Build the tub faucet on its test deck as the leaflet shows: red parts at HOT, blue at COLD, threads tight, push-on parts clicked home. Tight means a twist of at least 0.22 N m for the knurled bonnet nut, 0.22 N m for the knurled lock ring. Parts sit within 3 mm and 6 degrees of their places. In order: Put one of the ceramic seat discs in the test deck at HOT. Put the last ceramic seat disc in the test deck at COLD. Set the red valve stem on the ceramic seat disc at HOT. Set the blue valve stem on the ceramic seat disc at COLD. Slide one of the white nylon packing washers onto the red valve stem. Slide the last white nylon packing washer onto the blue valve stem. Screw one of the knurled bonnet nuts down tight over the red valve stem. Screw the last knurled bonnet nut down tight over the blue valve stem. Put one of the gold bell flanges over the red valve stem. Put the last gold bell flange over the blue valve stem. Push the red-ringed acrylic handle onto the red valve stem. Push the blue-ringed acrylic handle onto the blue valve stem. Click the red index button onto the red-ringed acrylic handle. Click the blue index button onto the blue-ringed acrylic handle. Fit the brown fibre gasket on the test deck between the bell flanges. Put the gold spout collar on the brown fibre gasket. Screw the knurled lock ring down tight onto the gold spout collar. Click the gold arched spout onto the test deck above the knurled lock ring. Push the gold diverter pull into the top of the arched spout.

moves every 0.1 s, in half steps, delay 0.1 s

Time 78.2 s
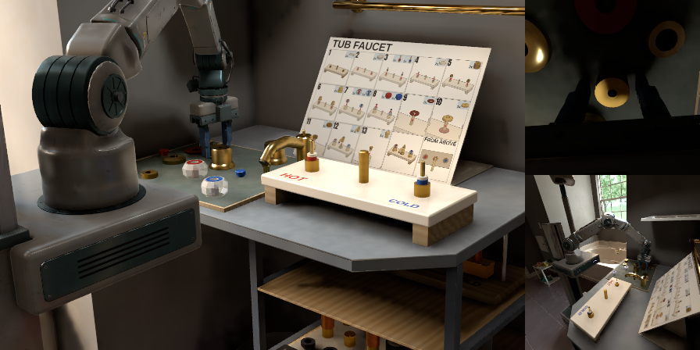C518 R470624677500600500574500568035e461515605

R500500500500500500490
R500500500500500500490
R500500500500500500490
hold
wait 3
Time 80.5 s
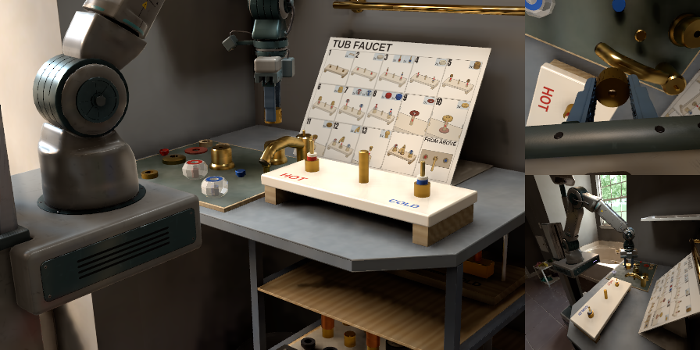C518 R506591624500600500516500599035e477480560

R562482414500470500500
R557486420500472500500
R543498442500478500500
R527510462500486500500
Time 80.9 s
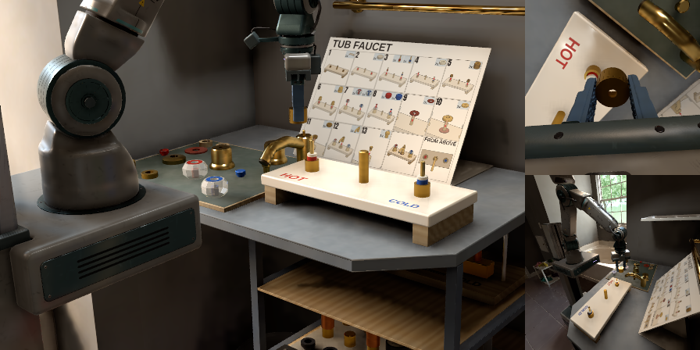C518 R518589608499600500497500600035e479477549

R512512484
R504506495498498499500
hold
hold
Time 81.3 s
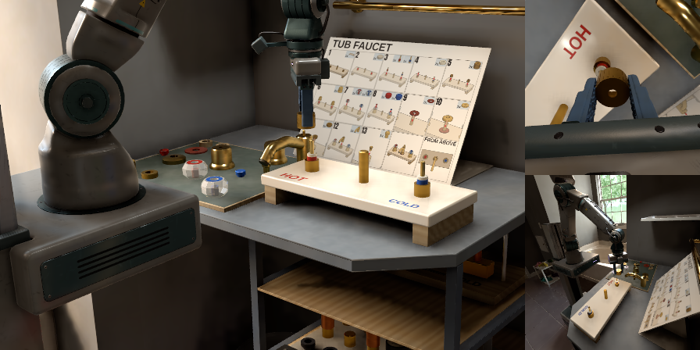C518 R519590606500600500494500600035e480478548

R508508486
R514518473
R514532473
R508542486
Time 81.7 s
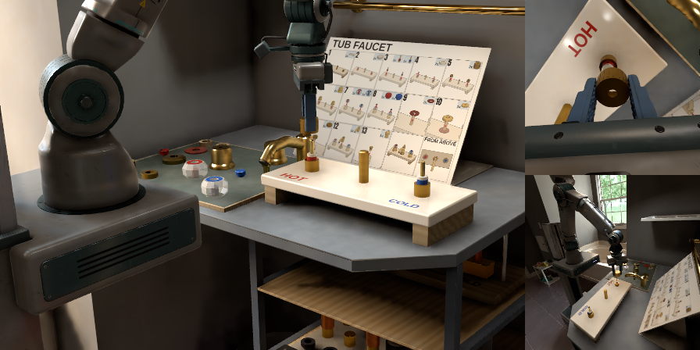C518 R521594602500600500494500600035e482479547

R502544497
R500538500
R501528498
R498520499
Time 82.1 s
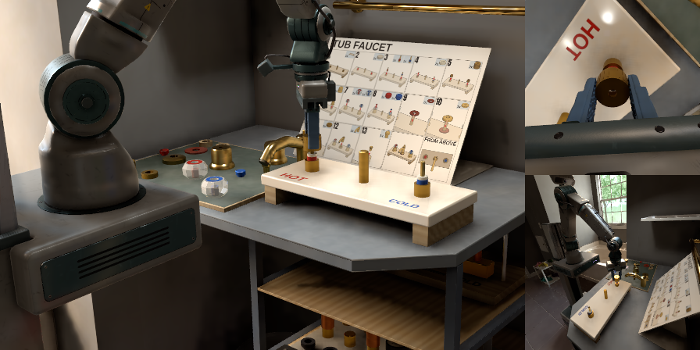C518 R522602601500600500494500600035e486482549

R500510500
hold
hold
hold
R500512500
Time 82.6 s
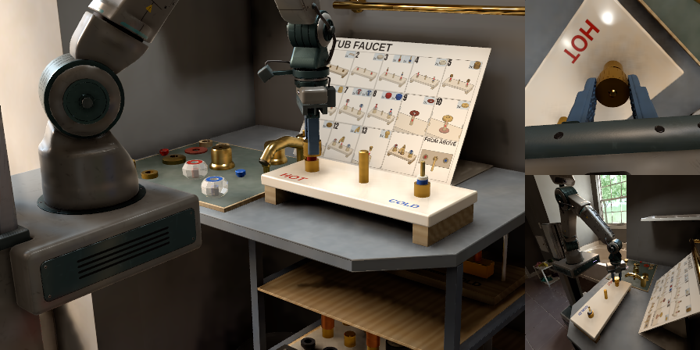C518 R522603601500600500494500600035e486483550

R500522500
R500524500
R500514500
hold
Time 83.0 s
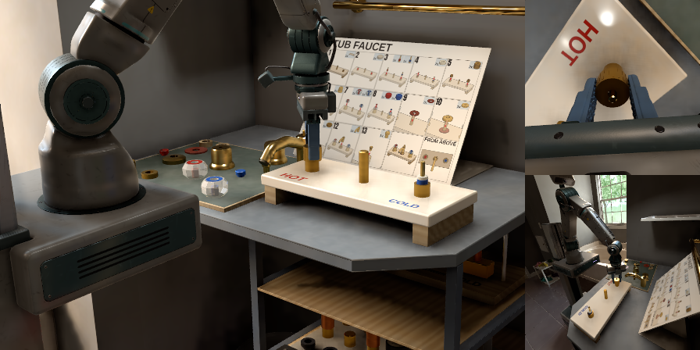C518 R522606601500600500494500600035e488484551

R497512500
hold
hold
R497510500499516502500
R497508500499552502500
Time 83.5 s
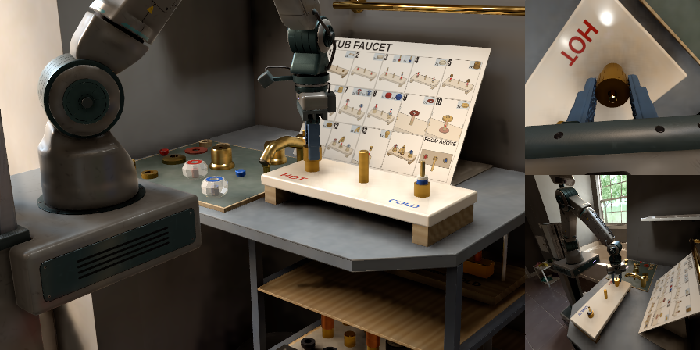C518 R522606601500600500494500600035e488484551

R500504500500584500500
R500500500498598499500
R501496498500600500500
R501500498500600500500
